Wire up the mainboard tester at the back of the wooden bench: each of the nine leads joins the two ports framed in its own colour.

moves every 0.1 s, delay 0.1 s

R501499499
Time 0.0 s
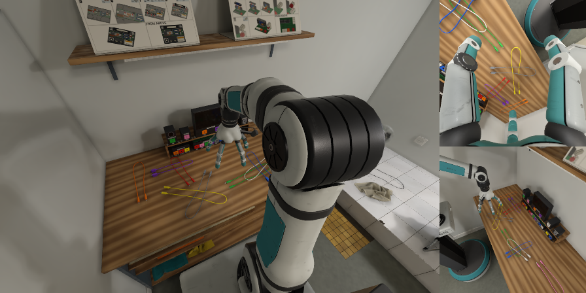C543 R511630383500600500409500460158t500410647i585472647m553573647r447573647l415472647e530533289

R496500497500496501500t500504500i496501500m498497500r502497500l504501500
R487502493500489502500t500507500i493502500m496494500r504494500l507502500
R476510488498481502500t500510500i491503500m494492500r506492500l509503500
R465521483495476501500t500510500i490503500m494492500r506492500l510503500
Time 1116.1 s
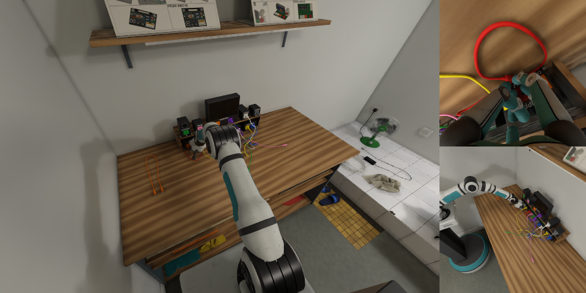C543 R459703464475583550464444574034t500528599i511496646m514519647r486519647l489496646e502592354

hold
Rt500500501
hold
hold
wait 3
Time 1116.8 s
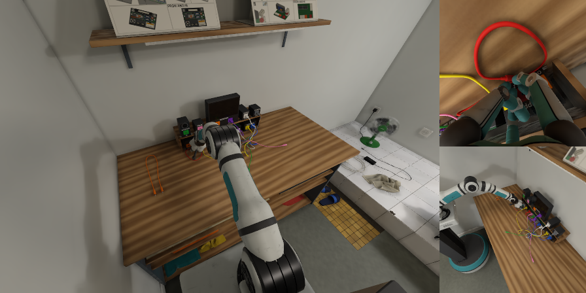C543 R459703464475583550463444574027t500528600i511496646m511515647r489515647l489496646e502592354

R502495498494497497500t500500499
R504491496489494494500
R506491495487492493500
R508494494487490492500
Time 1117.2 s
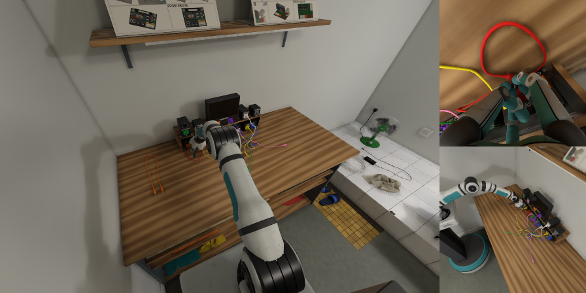C543 R460702462478589540456454577027t500528599i511496646m511515647r489515647l489496646e503593354

R509497495487489492500t500500501
R508499495488489492500
R507501495489489492500
R506502496491489492500
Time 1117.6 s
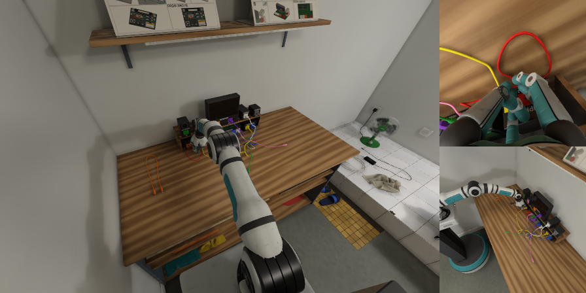C543 R463701460483596522441472576027t500528600i511496646m511515647r489515647l489496646e503601357

R505503498493491494500t500500499
R502503499496493496500
R501502499
hold
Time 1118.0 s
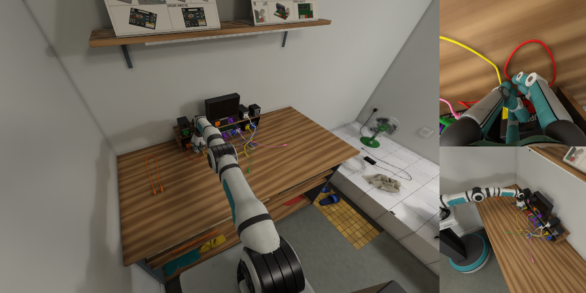C543 R464703459490599509429487569027t500528599i511496646m511515647r489515647l489496646e502616359

R501499498500500500500
Rt500500501
hold
hold
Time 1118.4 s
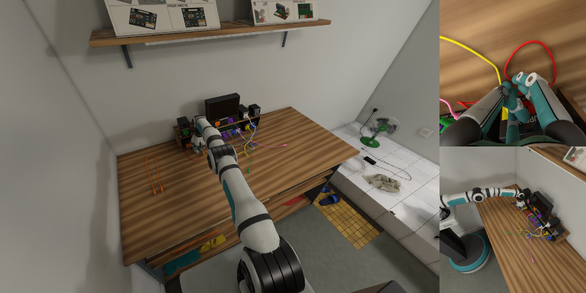C543 R464703459491599509429487569028t500528599i511496646m511515647r489515647l489496646e502618359

hold
Rt500500499
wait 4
Rt500500501
hold
hold
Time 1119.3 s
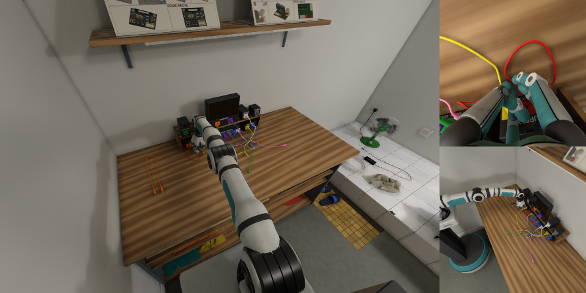C543 R464703459491599509429487569028t500528599i511496646m511515647r489515647l489496646e502618359

R502501497
R502503497t500500499
R501503497
R501503498
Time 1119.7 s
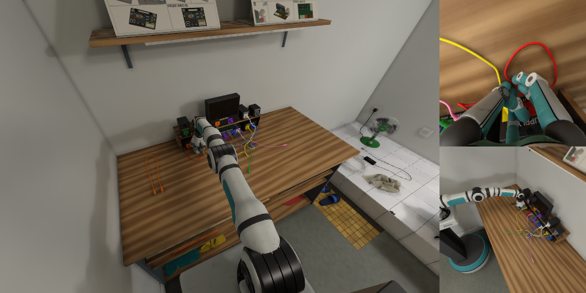C543 R465704459491599509429487569028t500528599i511496646m511515647r489515647l489496646e502617359

hold
hold
Rt500500501
hold
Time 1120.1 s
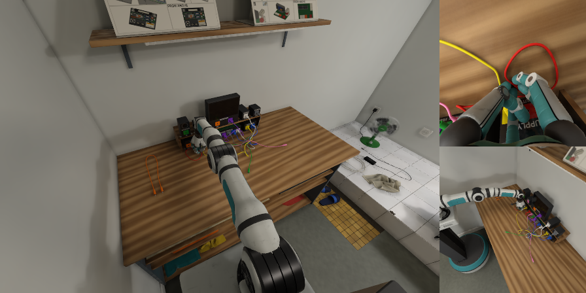C543 R465705459491599509429487569028t500528599i511496646m511515647r489515647l489496646e502617359

hold
Rm497496500r503496500
Rt500500499
Rm497496500r503496500
Rm497496500r503496500
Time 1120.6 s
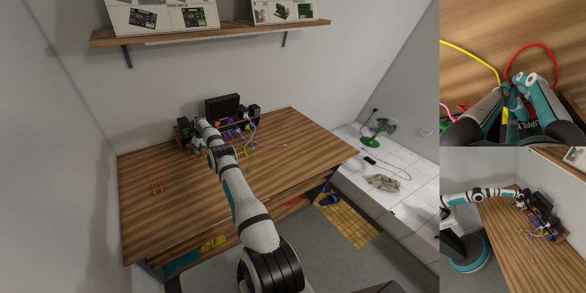C543 R465705459491599509429487569024t500528600i511496646m509513647r491513647l489496646e502617359

Rm497496500r503496500
Rt500500501r503496500
Rm497496499r503496499
hold
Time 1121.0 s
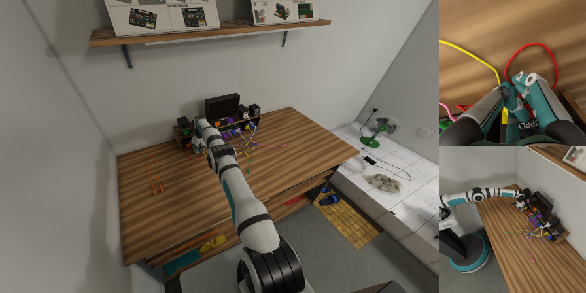C543 R465705459491599509429487569019t500528599i511496646m507510648r493510648l489496646e502617359

hold
Rr504495497
Rt500500499r506493495
Ri500501500r507492494
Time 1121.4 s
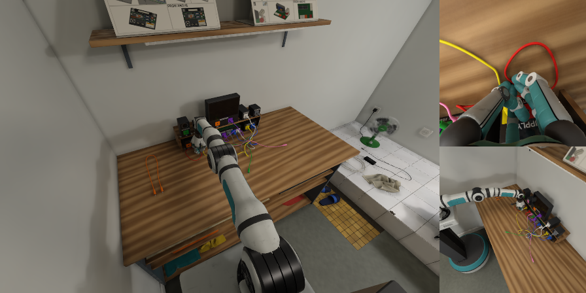C543 R465705459491599509429487569017t500528600i511495646m507508648r493509648l489496646e502617359

Rm497498498r507492494
Rm495497497r508493494
Rm493496496r508493494
Rt500500501m492496495
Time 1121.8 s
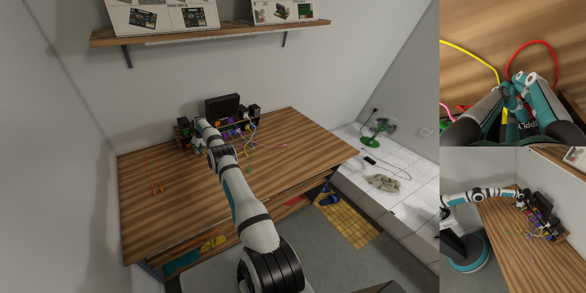C543 R465705459491599509429487569016t500528599i512495647m508508648r494507647l489495646e502617359

Rr509493494
Rr510494494
Rm492496496
Rt500500499
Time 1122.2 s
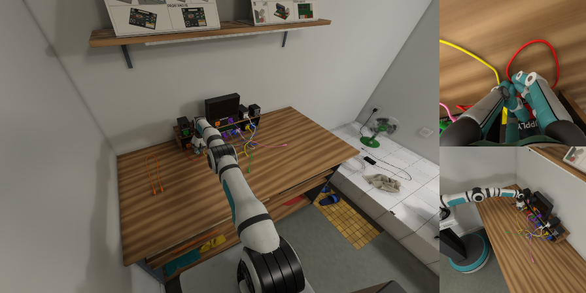C543 R465705459491599509429487569015t500528600i512495647m508507647r494506647l489494646e502617359

hold
hold
hold
hold
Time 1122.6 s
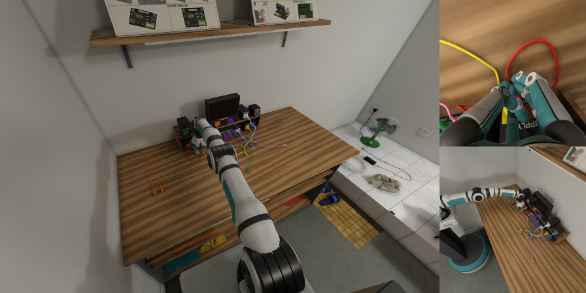C543 R465705459491599509429487569015t500528599i512495647m507507647r494506647l489494646e502617359

hold
R502499498
R503499497
R504499495500502500500
R506499492500504500500
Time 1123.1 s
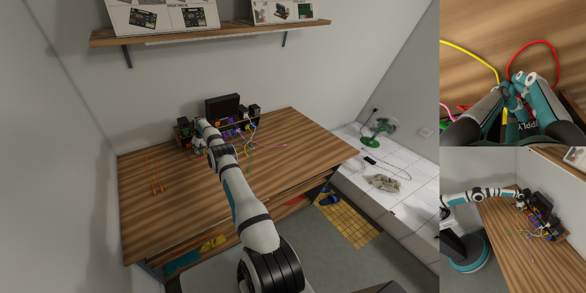C543 R465705458491599509429487569015t500528599i512495647m507507647r494506647l489494646e502616359

R507498489500505500500
R507498486500506500500
R506499485500508500500
R505499486500509501500
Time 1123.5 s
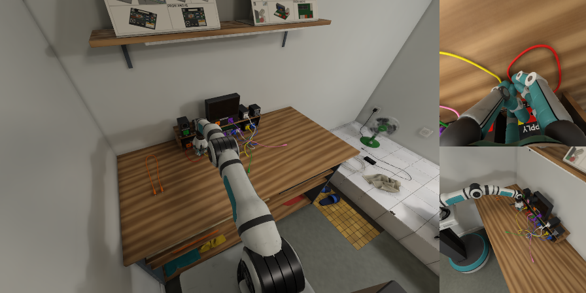C543 R467705454492599510434487574015t500528599i512495647m507507647r494506647l489494647e503605358

R503499488500506500500
R502498492500503500500
R501499495
R501499498500501500500
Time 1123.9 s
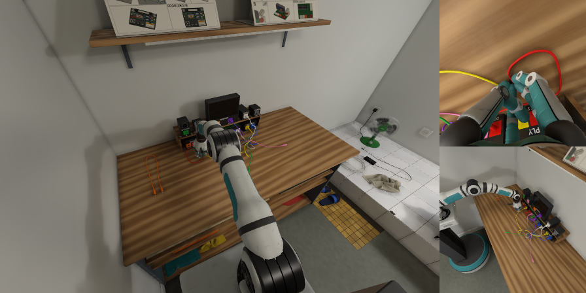C543 R468705450492599511441487579015t500528599i512495647m507507647r494506647l489494647e503598356

hold
hold
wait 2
Ri505500500m503504500r497504500l495500500
Rt500500501
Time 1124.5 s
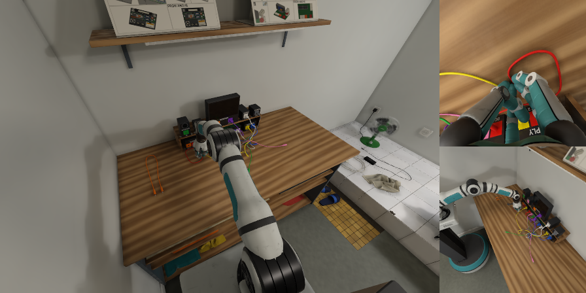C543 R469705449492599511442487580015t500528599i512495647m507507647r494506647l489494647e503597356

Ri505500500l495500500
Rm503504500r497504500
Rm503504500r497504500
Rt500500499m502505500r498504500
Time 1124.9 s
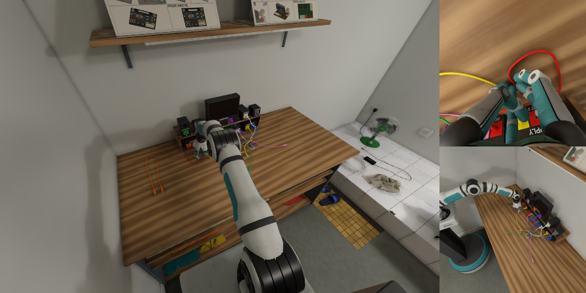C543 R469705449492599511442487580021t500528600i517495647m510511647r492510646l484494647e503597356

Rm502505500r498504500
Rm502505500r498504500
Rm502504500r498504500
Rt500500501m502503500r497505500
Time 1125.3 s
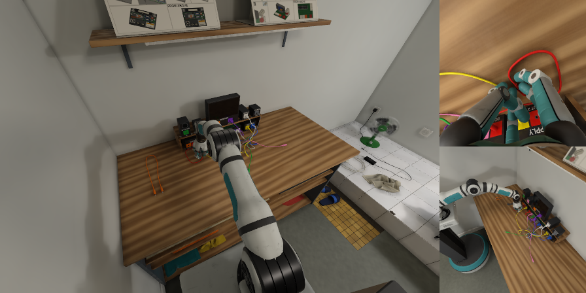C543 R469705449492599511442487580027t500528599i517494647m512516647r490514646l483494647e503597356

Rm501502500
Rr498503501
R501498500
R499498502499499500500
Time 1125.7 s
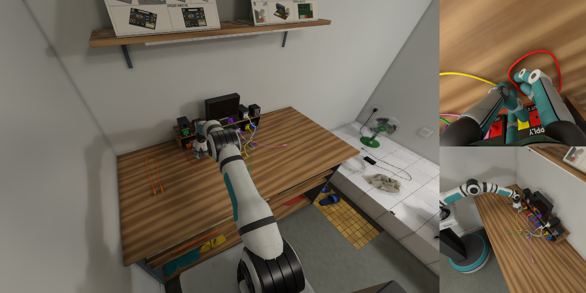C543 R469705449492599511442487580034t500528600i517494647m514519647r487518646l483494647e503597356

R498498504t500500499
R497499504499499499500
R497499503499499499500
R498499502
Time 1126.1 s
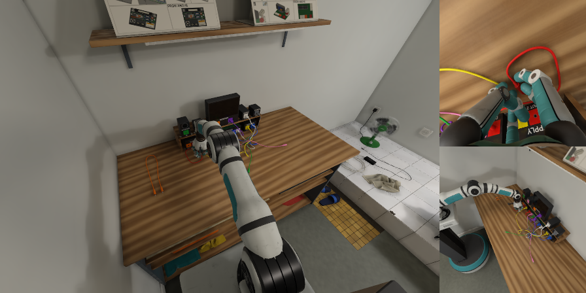C543 R468705451493599509441488580035t500528599i517494647m514519647r486519647l483494647e502601356

R500499501
Rt500500501
R501499500500500500500
hold
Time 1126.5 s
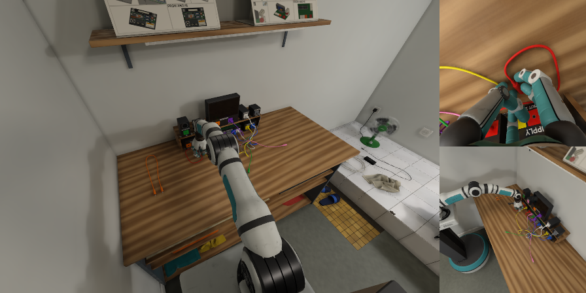C543 R467705451493599508440489579035t500528599i517494647m514519647r486519647l483494647e502603357

hold
hold
Rt500500499
Rm497496500r503496500
hold
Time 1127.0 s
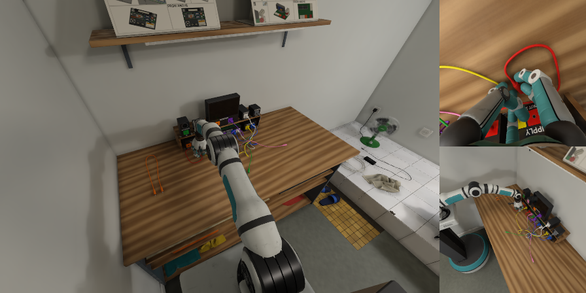C543 R467705452493599508440489579035t500528600i517494647m514519647r486519647l483494647e502603357

Rm497496500r503496500
Rt500500501m497496500r503496500
Rm497496500r503496500
Rm497496500r503496499
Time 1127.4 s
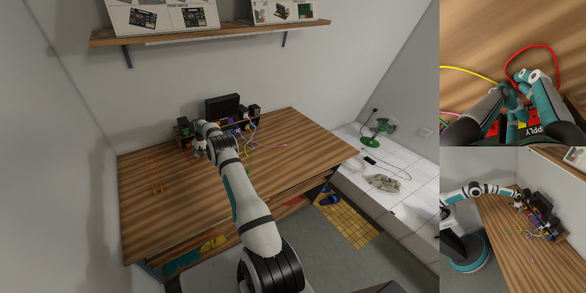C543 R467705452493599508440489579028t500528599i517494647m511515647r489515647l483494647e502603357

Rm496496499r504495498
Rm495496499r505495498
Rt500500499m493496497r506495497
Rm492496497r508496497
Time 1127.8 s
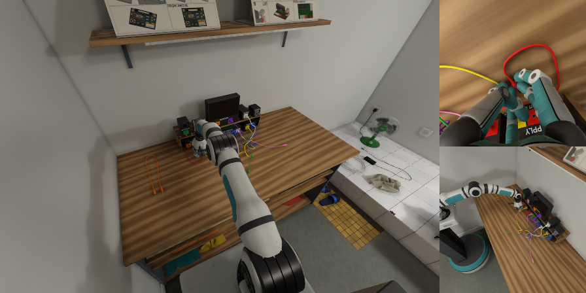C543 R467705452493599508440489579023t500528600i517494647m510512648r490511647l483494647e502603357

Rm491498496r509498496
Rm491501497r510499496
hold
hold
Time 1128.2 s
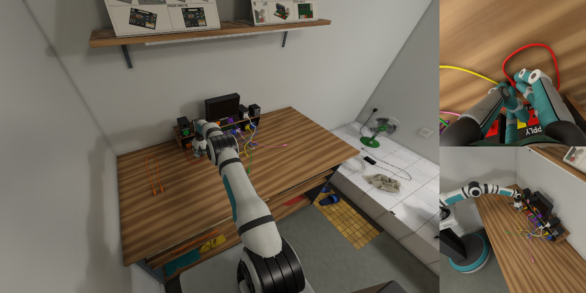C543 R467705452493599508440489579022t500528599i517494647m510510647r490510647l483494647e502603357

hold
hold
R500498499
hold
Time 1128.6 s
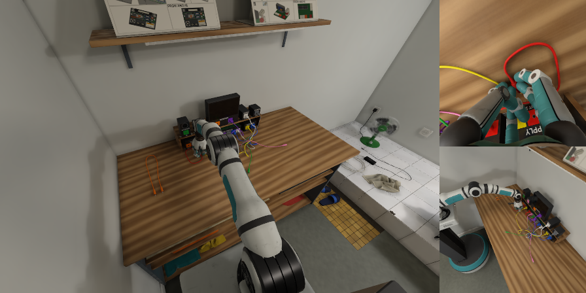C543 R467705452493599508440489579022t500528599i517494647m510511647r490510647l483494647e502603357

R501497499
R501496499
R501495499
R501495499
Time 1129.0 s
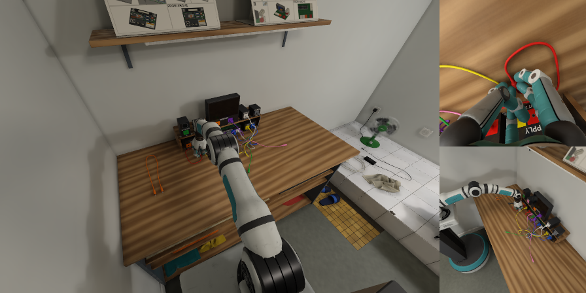C543 R467704451493599508440489579022t500528599i517494647m510512647r490510647l483494647e502603357

R501495499
R501494499
hold
hold
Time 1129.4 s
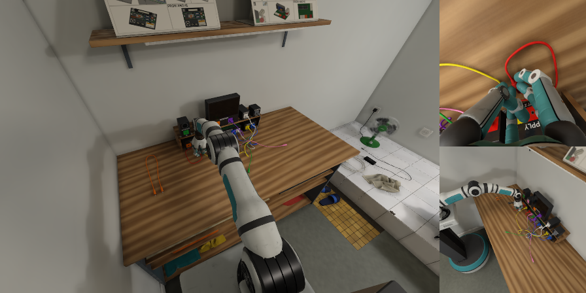C543 R467703451493599508440489579022t500528599i517494647m510512647r490510647l483494647e502602356

hold
hold
hold
R502498499499507500500
R503497499499515500500
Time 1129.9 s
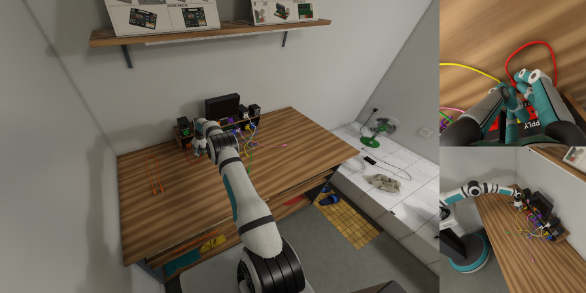C543 R467702451493599508440489579023t500528599i517494647m510512647r490510647l483494647e502601356

R505496498499518500500
R506496497499518500500
R508496496499518500500
R509497496500518500500
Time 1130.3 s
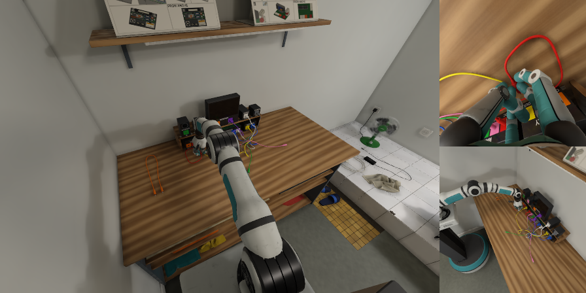C543 R468701451496600508461491592022t500528599i517494647m510512647r490510647l483494647e502600356

R510498496500518500500
R510498496499517500500
R511498496499517500500
R511499495499518500500
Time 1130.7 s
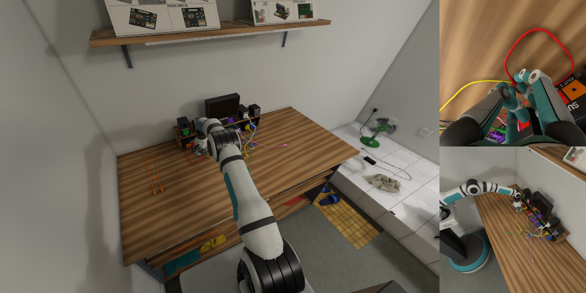C543 R472700450498600508486492599023t500528599i517494647m510512647r490510647l483494647e503597356

R511499495499518500500
R511499496499518500500
R511499496499518500500
R510501496499517500500
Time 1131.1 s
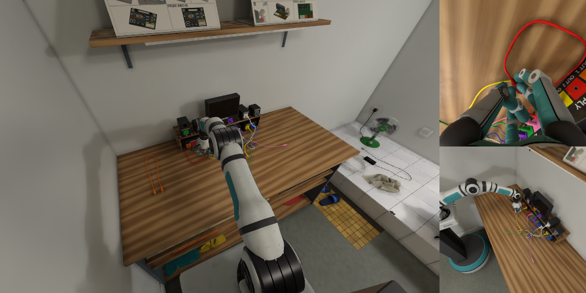C543 R477700448500600507513493599023t500528599i517494647m510512647r490510647l483494647e505594355

R508501497499517500500
R507501497499518500500
R505501498499518500500
R503501498500516500500
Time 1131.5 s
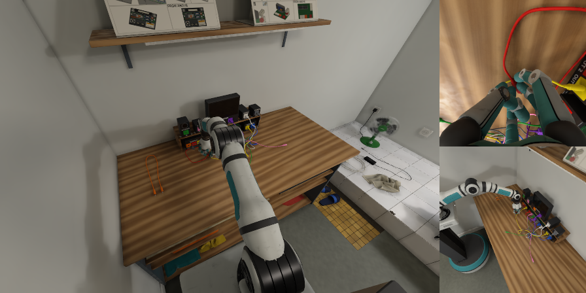C543 R480701447502600505539495592022t500528599i517494647m510512647r490510647l483494647e506594356

R502500499500510500500
R501499499
hold
hold
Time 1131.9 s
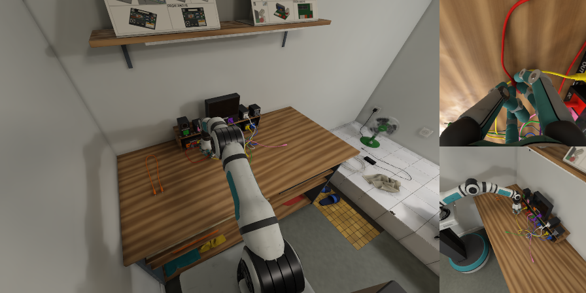C543 R481702447502600504553495585023t500528599i517494647m510512647r490510647l483494647e506594356

hold
hold
hold
hold
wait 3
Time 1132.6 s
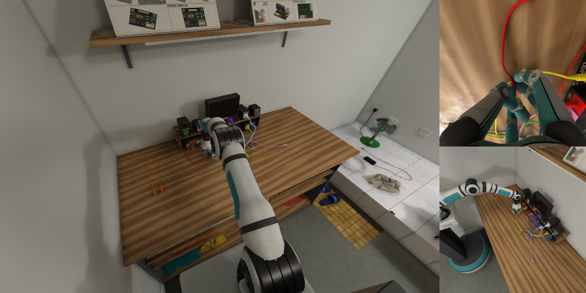C543 R481702447502600504553495585023t500528599i517494647m510512647r490510647l483494647e506594356

R501501500498499501500
R501502501496498502500
R501503501496499502500
R501502500497500502500
